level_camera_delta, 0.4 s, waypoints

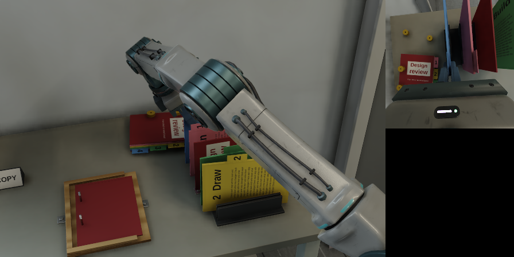R -20 701 1006, 45 88 11, 24 0 -97, 6. Base. Camera 848, -1 59 81, 100 2 0

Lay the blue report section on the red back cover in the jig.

R500492500499500500494 B500500500
